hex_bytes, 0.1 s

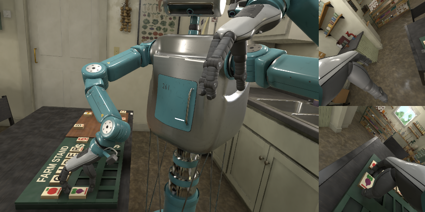R -213 436 539, 0 100 0, -99 0 -11, 52, tips 15 13 125, 21 80 125, 4 81 125. L 118 51 344, 0 100 0, 73 0 68, 96, tips 15 12 123, 21 -106 124, 4 -106 125. Base. Camera 1234, 2 27 96, 100 -9 0

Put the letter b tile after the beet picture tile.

78D81F7AB8008008005EA800800800800800800800800800800800800800800800000800800800800800800800800800800800800
